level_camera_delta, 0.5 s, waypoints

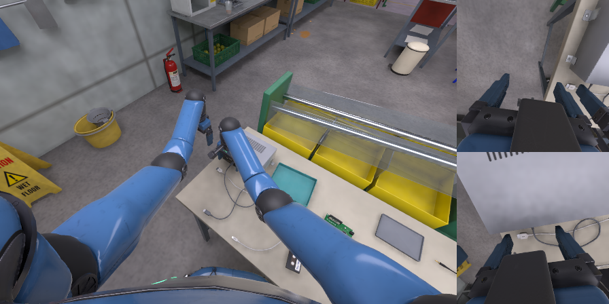R 5 732 489, 0 100 0, 78 0 -63, 90. L -126 700 609, 0 100 0, 78 0 -63, 94. Base. Camera 1606, 0 80 60, 100 0 0

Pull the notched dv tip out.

R509532509500500500417 L500500500 B500500500
